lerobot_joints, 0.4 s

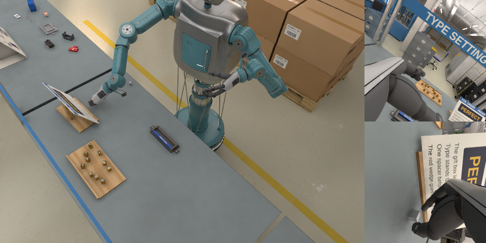R joints 80 21 -108 54 -150 61 -132, 662 -312 27, 5 -67 -74, 100 8 0, 17, tips 15 24 124, 15 69 126, 6 43 74. L joints 1 52 36 139 78 -61 88, 417 281 384, 39 -89 -25, -90 -42 8, 96, tips 15 12 123, 21 -106 124, 4 -106 125. Torso joints 357. Base. Camera 1196 736 1251, -49 -37 -79, -63 77 3
{"right_j1.pos": 79.7, "right_j2.pos": 20.8, "right_j3.pos": -108.1, "right_j4.pos": 54.5, "right_j5.pos": -150.0, "right_j6.pos": 61.0, "right_j7.pos": -132.0, "right_grip.pos": 18, "right_thumb_x.pos": 15.0, "right_thumb_y.pos": 24.3, "right_thumb_z.pos": 124.1, "right_index_x.pos": 15.2, "right_index_y.pos": 68.8, "right_index_z.pos": 125.5, "right_middle_x.pos": 6.0, "right_middle_y.pos": 43.5, "right_middle_z.pos": 74.0, "left_j1.pos": 1.5, "left_j2.pos": 52.5, "left_j3.pos": 36.0, "left_j4.pos": 138.7, "left_j5.pos": 78.3, "left_j6.pos": -61.0, "left_j7.pos": 87.7, "left_grip.pos": 100, "left_thumb_x.pos": 15.1, "left_thumb_y.pos": 11.9, "left_thumb_z.pos": 123.1, "left_index_x.pos": 21.2, "left_index_y.pos": -105.6, "left_index_z.pos": 124.3, "left_middle_x.pos": 4.1, "left_middle_y.pos": -106.1, "left_middle_z.pos": 125.3, "t1.pos": 357.0, "forward.pos": 0.0, "left.pos": 0.0, "turn_left.pos": 0.0}

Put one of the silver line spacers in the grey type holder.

{"right_j1.pos": 79.3, "right_j2.pos": 20.5, "right_j3.pos": -108.2, "right_j4.pos": 53.8, "right_j5.pos": -150.2, "right_j6.pos": 60.7, "right_j7.pos": -131.9, "right_grip.pos": 9, "right_thumb_x.pos": 15.1, "right_thumb_y.pos": 30.3, "right_thumb_z.pos": 124.1, "right_index_x.pos": 15.2, "right_index_y.pos": 61.0, "right_index_z.pos": 125.6, "right_middle_x.pos": 6.0, "right_middle_y.pos": 43.4, "right_middle_z.pos": 74.1, "left_j1.pos": 1.5, "left_j2.pos": 52.5, "left_j3.pos": 36.0, "left_j4.pos": 138.8, "left_j5.pos": 78.3, "left_j6.pos": -61.0, "left_j7.pos": 87.7, "left_grip.pos": 100, "left_thumb_x.pos": 15.1, "left_thumb_y.pos": 11.9, "left_thumb_z.pos": 123.1, "left_index_x.pos": 21.2, "left_index_y.pos": -105.6, "left_index_z.pos": 124.3, "left_middle_x.pos": 4.1, "left_middle_y.pos": -106.1, "left_middle_z.pos": 125.3, "t1.pos": 357.0, "forward.pos": 0.0, "left.pos": 0.0, "turn_left.pos": 0.0}
